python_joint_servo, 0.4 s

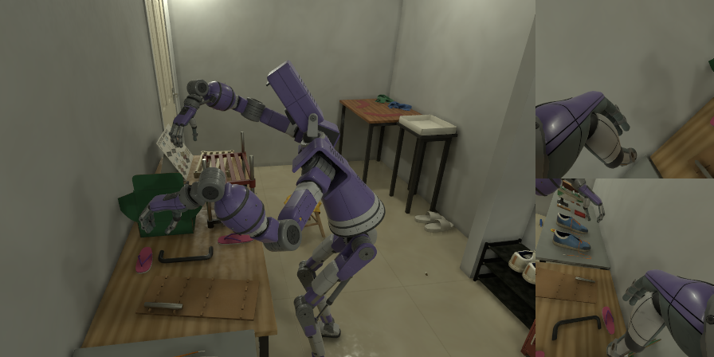R joints 137 11 -77 51 108 -80 -17, 591 36 497, 0 0 -100, 45 89 0, 71, tips 15 4 125, 21 89 125, 4 90 125, -12 90 121. L joints 68 62 16 84 63 -87 -13, 520 546 423, 34 0 -94, -94 0 -34, 30, tips 15 -24 124, 21 -69 125, 4 -70 125, -13 -70 121. Torso joints 430. Base. Camera 138 1311 955, 9 -90 -43, -100 -9 -1
right.servo_j([2.399, 0.191, -1.352, 0.899, 1.892, -1.402, -0.293])
right.gripper.move(0.071)
right.move_thumb(0.015, 0.004, 0.125)
right.move_index(0.021, 0.089, 0.125)
right.move_middle(0.004, 0.090, 0.125)
right.move_ring(-0.012, 0.090, 0.121)
left.servo_j([1.189, 1.077, 0.281, 1.460, 1.099, -1.511, -0.228])
left.gripper.move(0.030)
left.move_thumb(0.015, -0.024, 0.124)
left.move_index(0.021, -0.069, 0.125)
left.move_middle(0.004, -0.070, 0.125)
left.move_ring(-0.013, -0.070, 0.121)
torso.move(0.430)
base.move(0.000, 0.000, 0.000)

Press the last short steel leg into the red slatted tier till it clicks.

right.servo_j([2.399, 0.191, -1.352, 0.902, 1.891, -1.400, -0.291])
right.move_thumb(0.015, 0.003, 0.125)
left.servo_j([1.190, 1.077, 0.279, 1.459, 1.099, -1.512, -0.229])
left.move_middle(0.003, -0.070, 0.125)
base.move(0.056, 0.068, 0.233)
